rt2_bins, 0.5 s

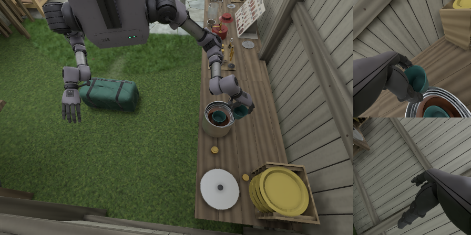R 284 -303 1094, 52 -19 -83, 84 26 47, 96, tips 15 -12 123, 26 105 124, 5 106 125, -16 106 122, -40 102 103. L 375 576 1052, 0 1 -100, -25 -97 -1, 72, tips 15 -4 125, 25 -91 125, 5 -92 125, -12 -42 56, -28 -40 51. Base. Camera 838 154 1867, -50 7 -86, 16 99 -2

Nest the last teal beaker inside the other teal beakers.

0 128 128 128 128 128 128 0 128 128 128 128 128 128 128 128 128 128 128 128 128 128 128 95 72 119 128 128 128 102 128 128 128 128 128 128 128 128 128 128 128 128 128 128 128 128 128 128
